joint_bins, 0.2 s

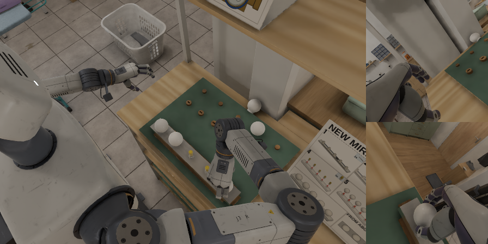R joints 65 31 -99 97 90 -100 -140, 372 -164 80, 0 0 -100, -87 -50 0, 47, tips 16 16 125, 24 77 125, 6 78 125, -10 40 62, -21 40 56. L joints -37 54 7 120 20 -14 29, 438 353 136, 45 -10 -88, -86 20 -47, 71, tips 15 -4 124, 23 -90 125, 6 -90 125, -10 -40 66, -21 -39 60. Torso joints 871. Base. Camera 135 -373 1022, 27 45 -85, 74 -67 -12

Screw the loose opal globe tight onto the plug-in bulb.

122 136 139 123 140 138 155 84 128 128 128 128 128 128 128 128 128 128 128 127 128 128 128 128 128 128 128 128 128 128 190 128 128 128 128 128 128 128 128 128 128 128 128 128 128 128 128 128 128 128
